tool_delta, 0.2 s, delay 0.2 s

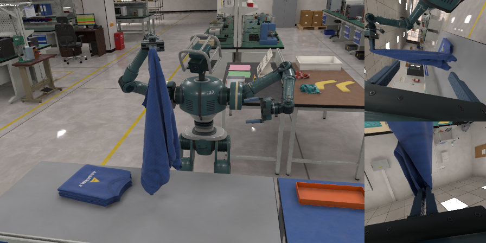R -145 288 1436, 11 11 -99, 99 1 11, 5. L 314 636 1516, -99 11 8, 11 99 -2, 110. Base. Camera 1875, -2 41 91, 100 4 0

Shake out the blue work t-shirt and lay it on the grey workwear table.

R414505484503486501502 L500500500 B500500500
